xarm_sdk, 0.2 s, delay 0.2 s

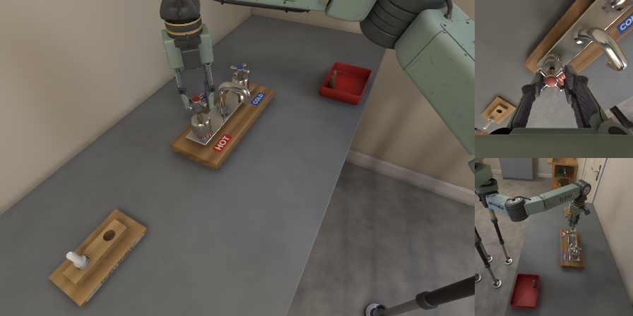R 799 -21 902, 0 0 -100, -62 -79 0, 37. Base. Camera 445 286 1243, 40 -50 -77, -80 -60 -3
arm.set_servo_cartesian([798.6, -21.3, 901.9, -180.0, 0.2, -38.1])
arm.set_gripper_position(260)
base.move(0.0, 0.0, 0.0)

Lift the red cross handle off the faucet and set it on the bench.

arm.set_servo_cartesian([785.6, -9.5, 904.2, -180.0, 0.2, -38.1])
arm.set_gripper_position(183)
